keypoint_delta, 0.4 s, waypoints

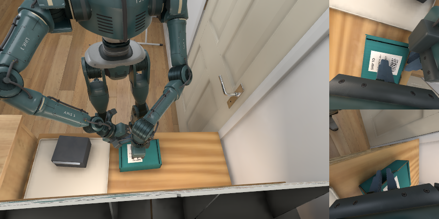R -17 829 365, 70 71 8, 71 -70 8, 14. L 0 806 294, -11 99 -3, -13 2 99, 0. Base. Camera 875, 14 83 54, 99 -16 0

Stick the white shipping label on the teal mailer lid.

R500500499501499499501499499 L498504530497499502497500502 B499500500
